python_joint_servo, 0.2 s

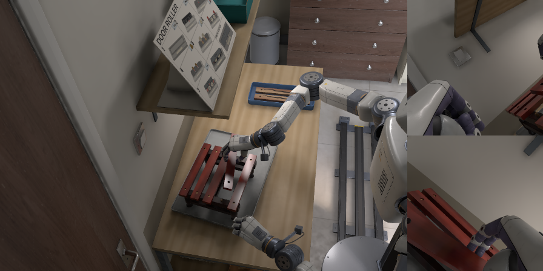R joints 72 49 -77 111 26 -73 74, 636 -200 177, 32 -3 -95, 94 -10 32, 30, tips 15 24 125, 24 69 126, 7 69 126, -10 43 56, -22 42 51. L joints 42 54 -49 113 -146 16 -149, 608 122 222, 58 -47 -67, -52 42 -74, 0, tips 21 -44 81, 18 -48 124, 6 -44 74, -10 -40 66, -22 -38 59. Torso joints 684. Base. Camera 561 824 1504, 11 -65 -75, -99 -5 -10
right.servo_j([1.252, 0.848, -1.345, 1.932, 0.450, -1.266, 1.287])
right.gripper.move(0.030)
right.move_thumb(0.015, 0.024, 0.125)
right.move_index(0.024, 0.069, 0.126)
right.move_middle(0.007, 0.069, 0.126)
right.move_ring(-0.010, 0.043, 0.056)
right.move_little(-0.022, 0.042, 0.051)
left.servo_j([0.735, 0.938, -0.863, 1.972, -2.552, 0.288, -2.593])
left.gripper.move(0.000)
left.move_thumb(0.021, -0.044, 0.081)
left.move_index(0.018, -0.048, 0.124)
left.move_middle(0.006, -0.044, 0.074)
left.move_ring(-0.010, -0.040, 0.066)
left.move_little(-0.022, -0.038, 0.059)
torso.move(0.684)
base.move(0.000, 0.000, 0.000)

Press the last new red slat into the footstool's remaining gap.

right.servo_j([1.316, 0.668, -1.342, 1.771, 0.632, -1.482, 1.327])
right.gripper.move(0.015)
right.move_thumb(0.016, 0.035, 0.123)
right.move_index(0.023, 0.064, 0.125)
right.move_middle(0.006, 0.064, 0.125)
right.move_ring(-0.010, 0.043, 0.055)
right.move_little(-0.021, 0.042, 0.051)
left.servo_j([0.733, 0.938, -0.862, 1.973, -2.553, 0.287, -2.592])
left.move_thumb(0.021, -0.045, 0.080)
left.move_middle(0.006, -0.043, 0.074)
left.move_little(-0.022, -0.038, 0.060)
